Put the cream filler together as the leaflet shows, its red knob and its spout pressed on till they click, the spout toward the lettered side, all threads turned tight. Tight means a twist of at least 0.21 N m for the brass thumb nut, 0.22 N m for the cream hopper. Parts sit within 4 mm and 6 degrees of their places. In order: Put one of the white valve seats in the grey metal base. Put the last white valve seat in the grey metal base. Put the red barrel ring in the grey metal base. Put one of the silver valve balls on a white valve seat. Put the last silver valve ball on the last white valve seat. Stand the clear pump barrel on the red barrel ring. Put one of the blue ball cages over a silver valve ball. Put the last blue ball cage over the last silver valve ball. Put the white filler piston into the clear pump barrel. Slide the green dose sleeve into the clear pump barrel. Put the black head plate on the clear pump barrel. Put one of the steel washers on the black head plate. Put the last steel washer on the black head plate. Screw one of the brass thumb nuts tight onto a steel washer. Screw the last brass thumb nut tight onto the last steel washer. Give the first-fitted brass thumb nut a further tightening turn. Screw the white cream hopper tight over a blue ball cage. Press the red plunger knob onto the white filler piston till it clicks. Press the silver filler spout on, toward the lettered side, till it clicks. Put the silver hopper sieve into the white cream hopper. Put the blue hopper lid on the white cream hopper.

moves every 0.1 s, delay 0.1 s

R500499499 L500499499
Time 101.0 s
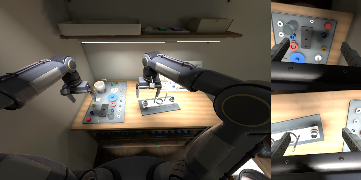C544 R521606342500600500400500494110e561541275 L428607334500600500400500494110e422543256 E496543

B500500497
B501500488
R501500499 B503501475
B504501463
B505501452
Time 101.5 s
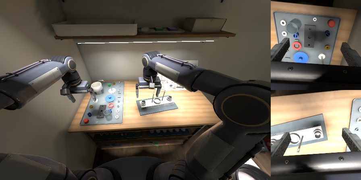C544 R521606342500600500400500494110e561541275 L428607334500600500400500494110e422543256 E496543

B506501442
B507502434
B507502426
B508502421
B508501420
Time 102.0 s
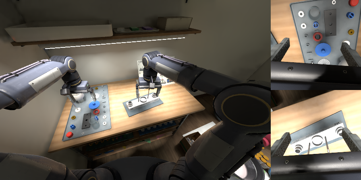C544 R521606342500600500400500494110e561541275 L428607334500600500400500494110e422543256 E496543

B508502417
B508502419
B508502423
B508501430
B506501438
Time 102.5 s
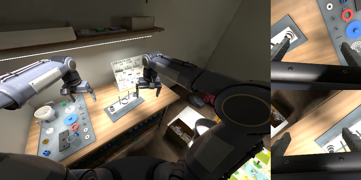C544 R521606342500600500400500494110e561541275 L428607334500600500400500494110e422543256 E496543

B505501447
B504501456
B503501468
B502501480
hold
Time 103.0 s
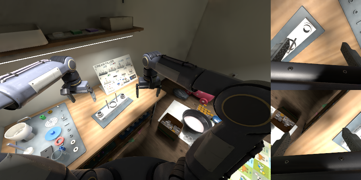C544 R521606342500600500400500494110e560541275 L428607334500600500400500494110e422543256 E496543

hold
hold
hold
hold
E512501
E537504
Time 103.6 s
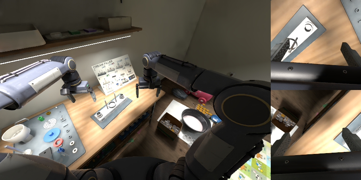C544 R522606342500600500400500495110e561541274 L428607335500600500400500495110e422543257 E497543

E572507
E604510
E626512
E630513
E616512
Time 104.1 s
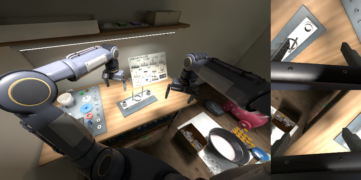C546 R576605318500600500410500544110e577540240 L490606357500600500410500544110e447542292 E526545

E586509
hold
hold
hold
hold
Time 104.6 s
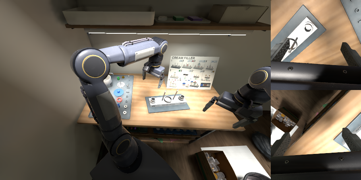C548 R600604293500600500427500568110e578539218 L529605355500600500427500568110e469541305 E543547

hold
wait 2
R505500492 L494505498
R511501484500502500500 L487513496500500500460
R518501473500505500500 L477522495500500500460
R521501466500508500500 L472528494500501500460
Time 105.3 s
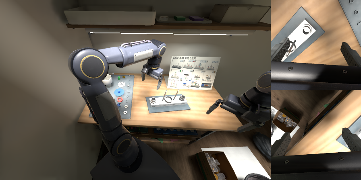C548 R604605287500600500429500571110e578539213 L525610354500600500427500569110e466541303 E543547

R524502459500511500500 L466534493500502500500
R524503457500512500500 L465536492500502500460
R523503455500512500500 L464537492500502500460
R521502454500511500500 L464537492501502500465
R518502455500511500500 L464536493501502500500
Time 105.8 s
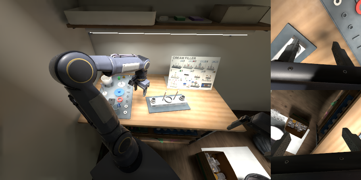C548 R616606265499600500445499583110e577539197 L507629351500600500430500571063e459540297 E543547

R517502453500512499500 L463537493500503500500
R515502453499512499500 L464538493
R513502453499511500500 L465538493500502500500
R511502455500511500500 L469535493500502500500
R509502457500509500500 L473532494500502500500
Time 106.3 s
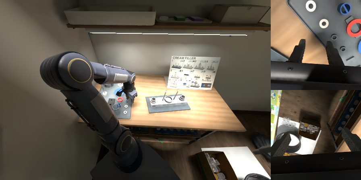C548 R624608242500600500463500593110e573541182 L489649348500600500433501574043e459540296 E543547

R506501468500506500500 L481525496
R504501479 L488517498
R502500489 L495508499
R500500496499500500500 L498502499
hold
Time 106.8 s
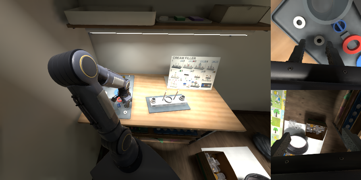C548 R625608231500600500468500595110e570543177 L484657347500600500433501575043e461541300 E543547

hold
L496495504501504500489
L491491509501508500500
L489492511500512500500
L490496510500515500500
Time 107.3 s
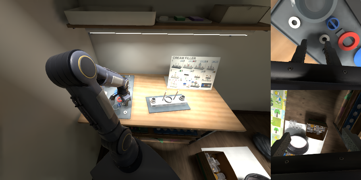C548 R625608232500600500468500595110e570543177 L481655350500600500441500581032e460541299 E543547

L494504506500514501500
L497508503500511500500
L499507500500506500500
L499503499
hold
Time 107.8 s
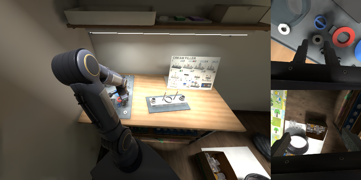C548 R625608232500600500468500595110e570543177 L479657352500600500455500589032e462541301 E543547

hold
L499506501
L498513502
L498515502
L498511501
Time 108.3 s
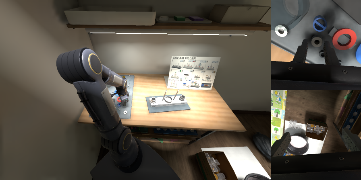C548 R625608232500600500468500595110e570542177 L479662352500600500455500589032e464542305 E543547

L498506500
hold
hold
L500499500500501500484
hold
L500499499500500500500
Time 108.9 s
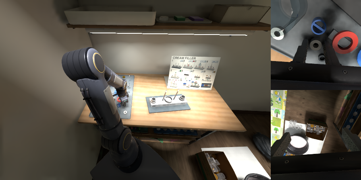C548 R625608232500600500468500595110e570543177 L478663353500600500455500590032e464542307 E543547

hold
hold
hold
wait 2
L500491500500500500490
L502482500
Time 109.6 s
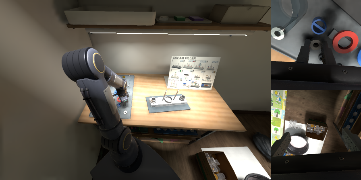C548 R625608232500600500468500595110e570542177 L478663352500600500455500589023e464542306 E543547

L512474499
L524471498500499500500
L536472498500498500500
L544476498500496500500
L548482499500496500500
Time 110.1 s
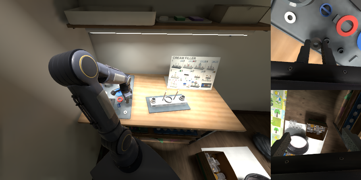C548 R625608232500600500468500595110e570543177 L490650352500600500453500588023e461541300 E543547

L550487501500496500500
L551490501500496499500
L551490501500496499500
L551490501500496499500
L552490501500495500500
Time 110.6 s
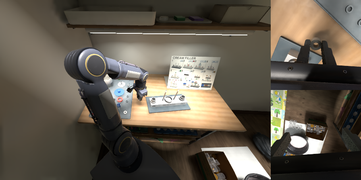C548 R625608232500600500468500595110e570543177 L516643352500600500447500585023e470542308 E543547

L548493501500496500500
L542495501500497499500
L530499500
L519502500
L508502500
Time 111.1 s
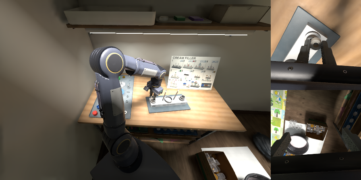C548 R625608232500600500468500595110e569543177 L537641353500600500442500582023e481544315 E543547

hold
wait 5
L499499499
hold
hold
hold
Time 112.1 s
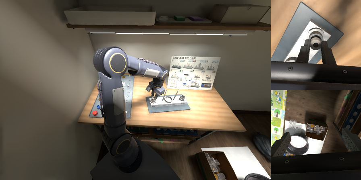C548 R625608232500600500468500595110e570543177 L538641353500600500442500582023e482544315 E543547

L499500500
L499503500
L499505499
L499505499
L499503499
L499502500500500501500
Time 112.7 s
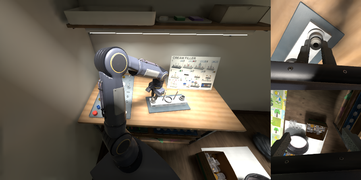C548 R625608232500600500468500595110e570543177 L538643353500600500442500582023e482545315 E543547

L499501500
L499501499
L499502499
L499503499
L499503500
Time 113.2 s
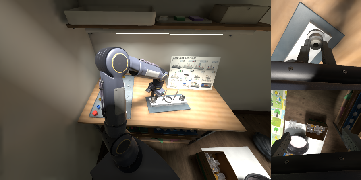C548 R625608232500600500468500595110e570543177 L538645353499600500442500582023e483545316 E543547

hold
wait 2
L500500499500500500510
L500500499500500500509
hold
hold
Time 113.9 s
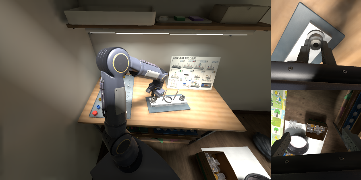C548 R625608232500600500468500595110e570543177 L538645353499600500442500582024e483545316 E543547

hold
hold
hold
hold
L494493498
L487488495500500499511
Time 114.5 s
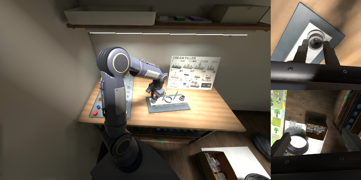C548 R625608232500600500468500595110e569543177 L538645353499600500442500582032e483545316 E543547

L474489490500502499500
L461495486500504500500
L451500483500508500500
L447504481500512500500
L445506480500513500500
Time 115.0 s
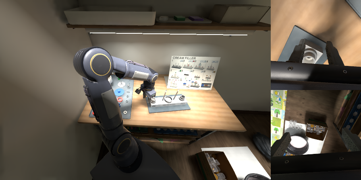C548 R625608232500600500468500595110e570543177 L518643346500600500452500588043e467541304 E543547

L446508481500513501500
L447512481500513501500
L449517481500513500500
L453521482500512500500
L459522485500511500500
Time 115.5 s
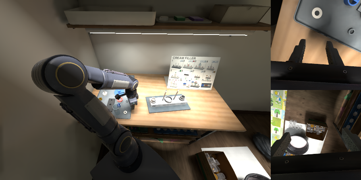C548 R625608232500600500468500595110e570543177 L491650336501600500473500596043e455540290 E543547

L471520489500508501500
L482516493
L492509497
hold
hold
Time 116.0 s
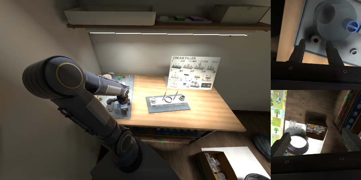C548 R625608232500600500468500595110e570543177 L483657333500600500480500598043e455540289 E543547

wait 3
L500500500
hold
L500500500
hold
hold
L500507500
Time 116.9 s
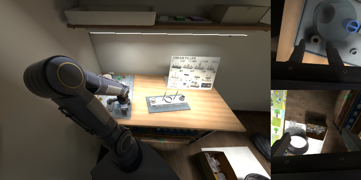C548 R625608232500600500468500595110e570543177 L483657333500600500480499598043e455540289 E543547

L500513500
L500514500
L500511499
L500506499
hold
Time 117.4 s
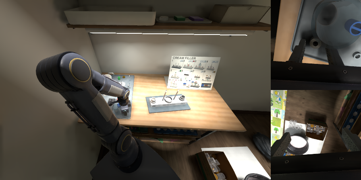C548 R625608232500600500468500595110e570543177 L483663333500600500480500598043e459540295 E543547

L499500500
L499500500500500499474
hold
L500499500500500500500
hold
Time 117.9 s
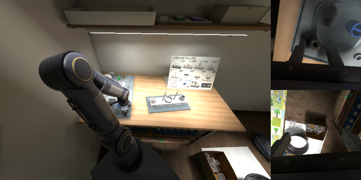C548 R625608232500600500468500595110e570543177 L483663333500600500479500598031e459540296 E543547

hold
hold
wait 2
L501491499500500500490
L504482500
L516477501
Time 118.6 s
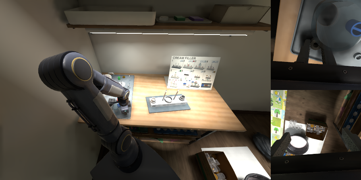C548 R625608232500600500468500595110e570542177 L483661333500600500480500598023e457540292 E543547

L530478502
L543480502
L551482501500499500500
L554485500500498500500
L555486499500497499500
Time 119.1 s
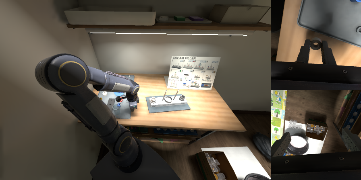C548 R625608232500600500468500595110e570543177 L503650334499600501479499598023e459540297 E543547

L554487498
L554488496500498499500
L555488495500498500500
L554488495500497499500
L553488496500497499500
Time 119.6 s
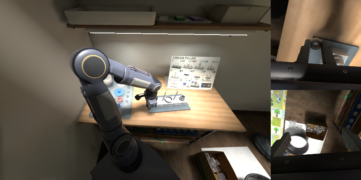C548 R625608232500600500468500595110e570543177 L531644333499600501475499597023e474541308 E543547

L553489497
L554490499500498500500
L554491503500498499500
L554492509500498499500
L552494515500497499500
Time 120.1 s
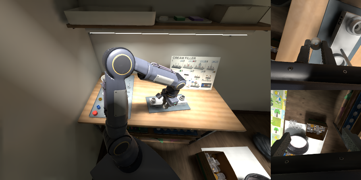C548 R625608232500600500468500595110e570543177 L560638333500600500470500596023e494546315 E543547

L549496521500497500500
L547498527
L544500532500498499500
L542502536501498499500
L537504535501498499500
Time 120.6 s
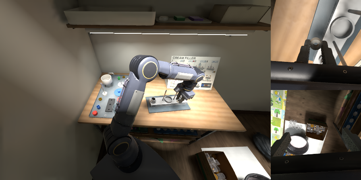C548 R625608232500600500468500595110e569543177 L585637345500600499466500594023e516558322 E543547

L532506533
L522507526
L513507517
L505504508
hold
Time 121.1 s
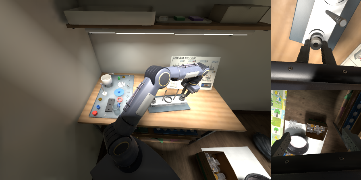C548 R625608231500600500468500595110e569543177 L598641358500600500465500594023e528570326 E543547

hold
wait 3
L498499499
hold
hold
hold
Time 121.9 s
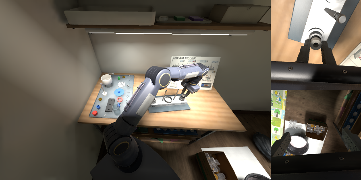C548 R625608232500600500468500595110e569543177 L598641358500600500465500594023e527570326 E543547

L499500500
L499503500
L499505500
L498505499
L499503499
L499502500
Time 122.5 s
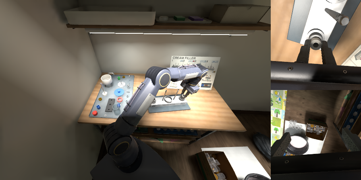C548 R625608232500600500468500595110e569543177 L598643358500600500465500594023e527570326 E543547

L499501500
hold
L499501499
L499503499
L499504500
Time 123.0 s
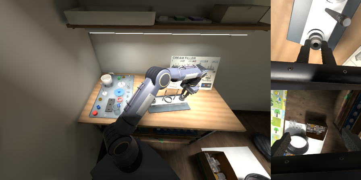C548 R625608232500600500468500595110e569543177 L598645358500600500465500594023e528570326 E543547

hold
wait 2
L499499499500500500510
L499499499500500500509
hold
hold
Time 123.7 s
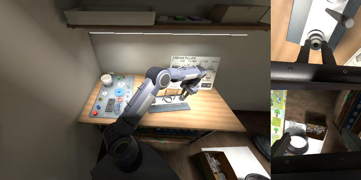C548 R625608232500600500468500595110e569543177 L598645358500600500465500594032e528571326 E543547

hold
hold
hold
hold
L496492503
L492484507500499500525
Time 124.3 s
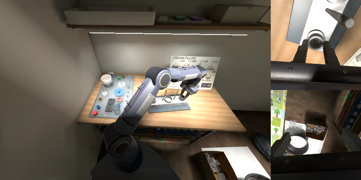C548 R625608232500600500468500595110e569543177 L598645358500600500465500594032e528570326 E543547

L481479517500496500500
L471480526500493499500
L462484531501488499500
L456488530501485499500
L452493524501484499500
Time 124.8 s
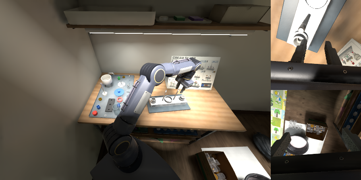C548 R625608231500600500468500595110e569543177 L585636370501600501453499588052e517564329 E543547

L449497518501484499500
L447501510501483499500
L446504503501483499500
L445507496501483499500
L446508492501484499500
